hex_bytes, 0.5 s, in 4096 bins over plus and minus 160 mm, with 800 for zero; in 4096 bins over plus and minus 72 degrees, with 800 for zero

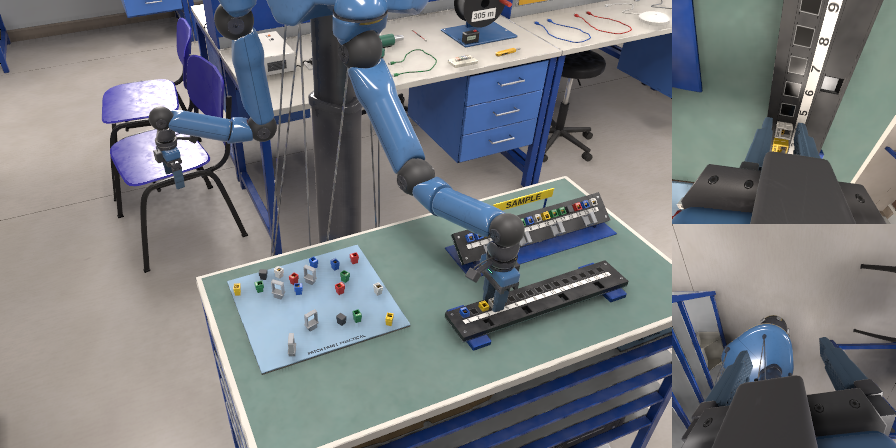R -572 1155 1724, 0 100 0, -53 0 85, 94. L 358 1099 1070, 0 100 0, 37 0 -93, 32. Base. Camera 1148, -2 62 78, 100 3 0

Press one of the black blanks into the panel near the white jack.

8008008008008008000007A87F56C57FF8027E1A95800800800
